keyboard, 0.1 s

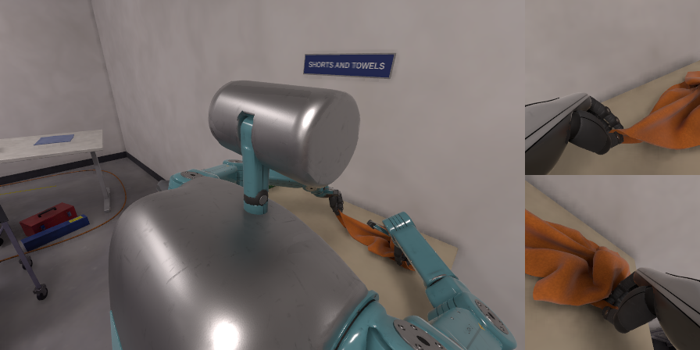R 486 603 605, 0 100 1, 91 -1 42, 1, tips 17 43 120, 20 59 124, 4 59 123. L 324 550 827, 32 94 -13, -59 9 -80, 0, tips 16 -41 123, 25 -54 125, 5 -51 124. Base. Camera 1438, 1 42 91, 100 -2 0

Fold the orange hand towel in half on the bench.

R> x1
